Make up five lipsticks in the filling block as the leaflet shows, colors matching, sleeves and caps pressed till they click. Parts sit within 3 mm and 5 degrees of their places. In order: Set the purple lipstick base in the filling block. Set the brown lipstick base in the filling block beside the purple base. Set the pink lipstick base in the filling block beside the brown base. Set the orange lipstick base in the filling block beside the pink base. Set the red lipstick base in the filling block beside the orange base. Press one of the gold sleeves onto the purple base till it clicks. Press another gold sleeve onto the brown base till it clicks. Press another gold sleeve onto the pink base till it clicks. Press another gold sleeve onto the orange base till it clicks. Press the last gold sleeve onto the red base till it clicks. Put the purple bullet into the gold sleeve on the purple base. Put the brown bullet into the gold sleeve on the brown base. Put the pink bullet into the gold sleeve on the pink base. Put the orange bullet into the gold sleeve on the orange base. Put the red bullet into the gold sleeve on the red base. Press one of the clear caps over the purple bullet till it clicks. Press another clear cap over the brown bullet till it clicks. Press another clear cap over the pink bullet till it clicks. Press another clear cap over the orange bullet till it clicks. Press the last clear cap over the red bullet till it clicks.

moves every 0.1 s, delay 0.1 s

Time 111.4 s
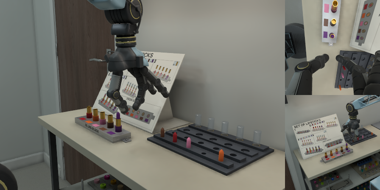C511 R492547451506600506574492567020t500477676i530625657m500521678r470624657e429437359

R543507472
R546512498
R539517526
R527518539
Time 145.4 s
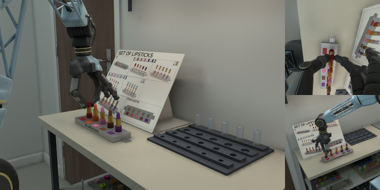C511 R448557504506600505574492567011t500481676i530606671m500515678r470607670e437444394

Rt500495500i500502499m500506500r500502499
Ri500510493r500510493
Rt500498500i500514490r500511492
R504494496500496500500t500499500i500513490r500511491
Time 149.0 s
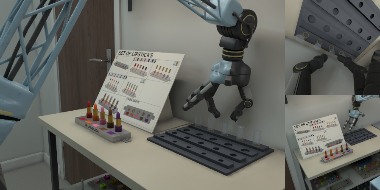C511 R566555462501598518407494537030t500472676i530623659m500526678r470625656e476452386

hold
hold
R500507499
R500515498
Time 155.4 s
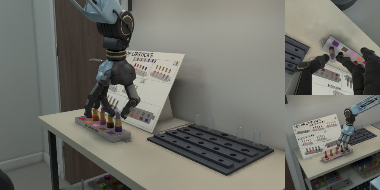C511 R480556465499598519405493531019t500478674i530595676m500520678r470595676e430437362

Rt500497500m500503500
Rt500497500m500503499
R500497500
R500483500t500498501i500512493m500503500r500512494
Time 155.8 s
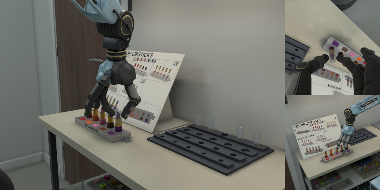C511 R480556465499598519405494531023t500476674i530595676m500522678r470595676e430437362

R504469499t500498501i500517491r500520489
R521470495500501500500i500520488m500502501r500520488
R541484489500502500500t500498501i500516489r500516489
R556495485i500512491r500511491
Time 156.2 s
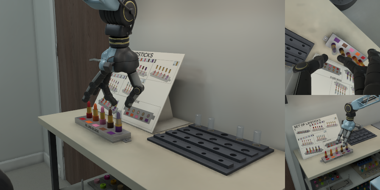C511 R485546464500598519405494532028t500474675i530613666m500525678r470614665e428437359

R561498484500502500500i500508493r500507494
R563500483499503500500i500505496r500504496
R565500483
R565500483500502499500r500502499
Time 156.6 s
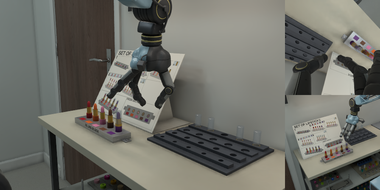C511 R509545458499598518406493535030t500473676i530624658m500525678r470623658e436437364

R565501482500503499500
R565503482500503499500
R565503483500502499500
R565504483500502499500
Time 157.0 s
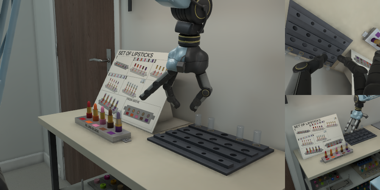C511 R536545452500598518407493537030t500473676i530624657m500525678r470625657e448440370

R564505483500503499500
R564506483
R562507483500502500500
R558509484500502499500
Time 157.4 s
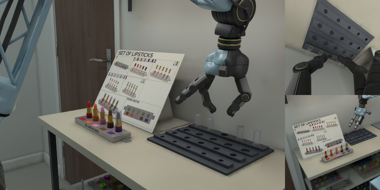C511 R561547446501598518409493540030t500473676i530624657m500525678r470625657e464445375

R553512485500503499500
R541514489
R529515493500502499500
R514512497
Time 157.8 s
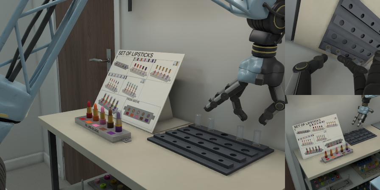C511 R581552441501598518410493542030t500473676i530624657m500525678r470625657e480452379

R505508499
hold
R499501500
R499500500
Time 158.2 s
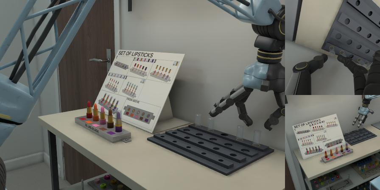C511 R584555440502598518410494543030t500473676i530624657m500525678r470625657e483454380

hold
hold
R499508500
R499516500
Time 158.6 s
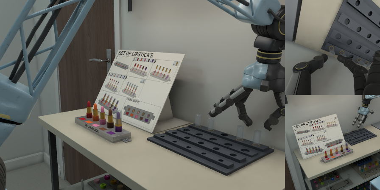C511 R583555440502598518410494543030t500473676i530624657m500525678r470625657e483454380

R500520500
R500516500t500501500m500498500e503502505
R500511500t500504500m500495500
R500507501
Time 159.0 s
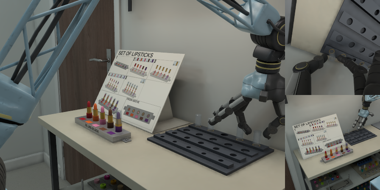C511 R583562440502598518410494543029t500473676i530624657m500525678r470625657e484455381

R500503500t500504500m500495500
Rt500504500m500495500
Rt500504500m500495500
Rt500505498m500491497
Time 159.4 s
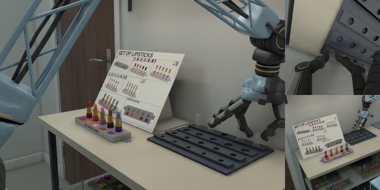C511 R583563440502598518410494543019t500477676i530624657m500520678r470625657e485455381

Rt500518492i500497503m500472486r500496503
Rt500529485i500493506m500456473r500493506
Rt500532483i500491507m500453469r500493506
R500493500t500532483i500490508m500453470r500492506
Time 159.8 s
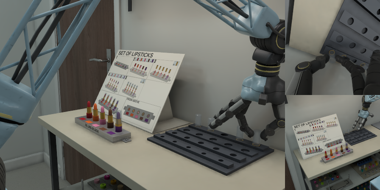C511 R583563440502598518410494543014t500480675i530619662m500517677r470620661e484455381

R500481500i500493505r500492506
R493469502501499500500t500531484i500497502r500492506
R480464507500497500500i500498501r500492505
R463467512500495500500i500497502r500492505
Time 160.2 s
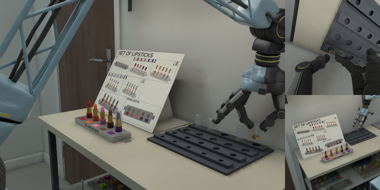C511 R582555441502598519410494543014t500480674i530609669m500517677r470611668e482453380

R451473517500495500500i500496502r500493504
R443481519500495500500i500496502r500493504
R440485520500495501500
R437488521500495501500i500495502r500495502
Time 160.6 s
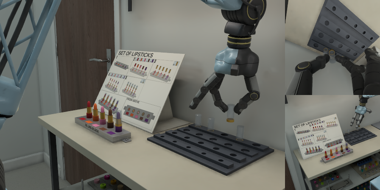C511 R562545447501598519407494536014t500480674i530604672m500517677r470602673e468446377

R438490521500495501500
R437492521500495501500i500494503r500497501
R437494522500495501500i500494503r500497501
R437495521500495501500
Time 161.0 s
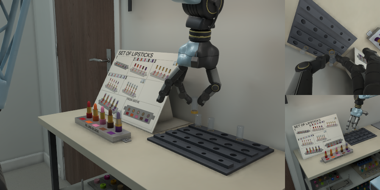C511 R536542455500598519405494530014t500480674i530599675m500517677r470597675e453441372

R437496521499495501500
R437496521499495501500
R437497521500495501500
R438498521501495501500
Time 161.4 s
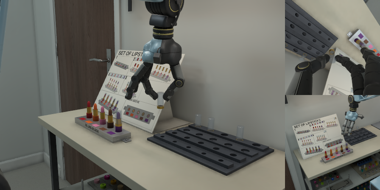C511 R511540463499598518403494524014t500480674i530595676m500517677r470595676e441438367

R439499520500494501500
R440500520500494500500
R444501519500495500500
R451502516500495501500
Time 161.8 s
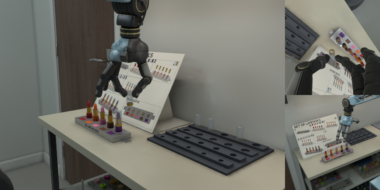C511 R486540470498598518401495516014t500480674i530595676m500517677r470595676e433437364

R462503513500495501500
R475505508500496501500
R488505504
R498504501
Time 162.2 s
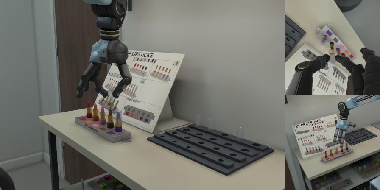C511 R472541474496598518401494511014t500480674i530595676m500517677r470595676e430437363

hold
hold
R500500500
hold
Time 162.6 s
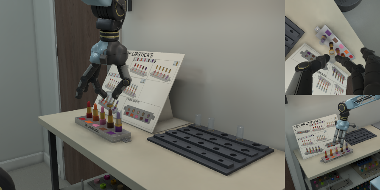C511 R472542475496598518401494510014t500480674i530595676m500517677r470595676e430437363

hold
R500505500
R500510500
R500515500
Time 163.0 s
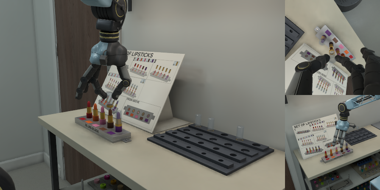C511 R472543475496598518401494510014t500480674i530595676m500517677r470595676e430437363

R500515500
R500514500
R500512500
R500513500
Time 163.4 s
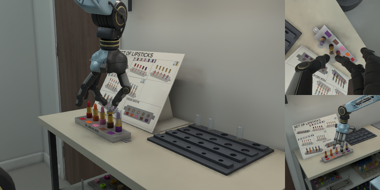C511 R472549475496598518401494510014t500480674i530595676m500517677r470595676e432437365

R500516499
R500516500
R500515500
R500512500
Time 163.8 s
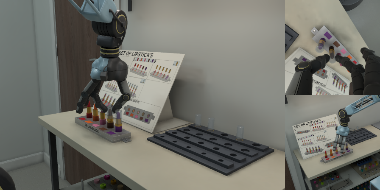C511 R472555475496598518401494510014t500480674i530595676m500517677r470595676e433437367

R500510499
R500509499
hold
hold
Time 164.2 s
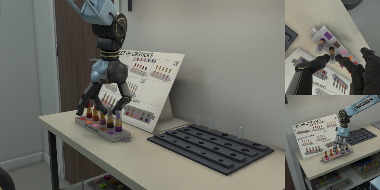C511 R472557475496598518401494510014t500481674i530595676m500518677r470595676e434437368

R499508499
hold
R499505499t500516493m500473488
R499501499t500501500m500499500
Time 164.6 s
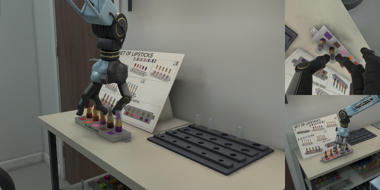C511 R472557475496598518401494510014t500481674i530595676m500518677r470595676e434437368

R499498500t500499500m500500501
R500499500500500500500m500499500
Rt500500499m500499499
Rt500499500m500500499
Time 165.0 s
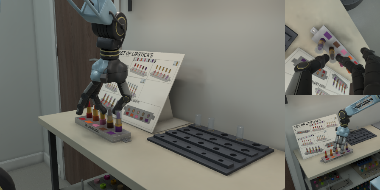C511 R472556475496598518401494510019t500478674i530595676m500520678r470595676e434437367

Rt500497499m500502499
R500497500t500497500
R500482500m500502500
R503468499i500511494m500503501r500511494
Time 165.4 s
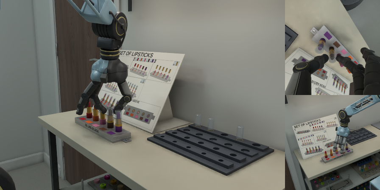C511 R472555475496598518401494510023t500476674i530595676m500521677r470595676e434437367

R520467494502501500500t500499501i500517491m500503501r500517491
R540479489503502500500t500498502i500520488m500503501r500517490
R556490486503503500500i500516489r500515490
R560495484503503500500t500498501i500512490r500513491
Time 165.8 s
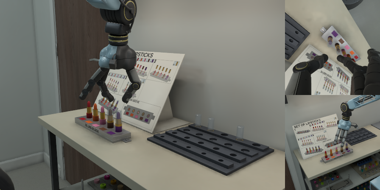C511 R482544472496598521401493512028t500474675i530613666m500525678r470612667e431437363

R563497483503503499500i500509493r500510492
R565498482503503499500r500506495
R565500483502503499500
R566501483502502499500i500501499
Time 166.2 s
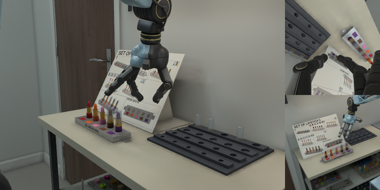C511 R508543466497597525401493515029t500473676i530624657m500525678r470624658e438438366

R565502483503502499500
R566503482503503498500
R565505482503503498500
R564506483503503499500
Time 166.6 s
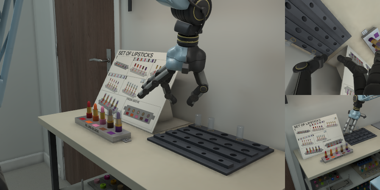C511 R534544460498596528402493518029t500472676i530625657m500525678r470624657e449440371

R563508483503503499500
R562509484
R557511485502502498500
R553515486503503498500
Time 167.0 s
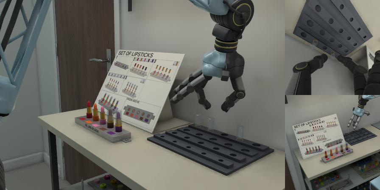C511 R559547454500595531402493521029t500472676i530625657m500525678r470624657e464444375

R540518489503503498500
R526519493502502499500
R512515497501501499500
R504508499501501499500
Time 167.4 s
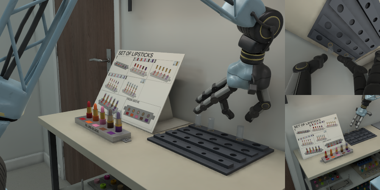C511 R574554451501594534403493523029t500472676i530625657m500525678r470624657e476450376

R500503500
hold
hold
hold
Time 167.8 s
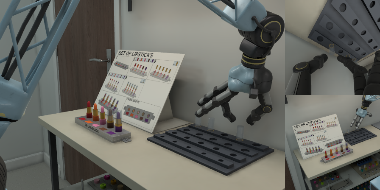C511 R575555451502594535403493524029t500472676i530625657m500525678r470624657e477450376

hold
R499508500
R499516500
R500520500
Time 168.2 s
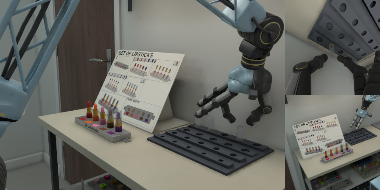C511 R574557451502594535403494524029t500472676i530625657m500525678r470624657e477450376

R500517500t500502500m500498500
R500511500t500505500m500495500
R500507500
Rt500505500m500495500
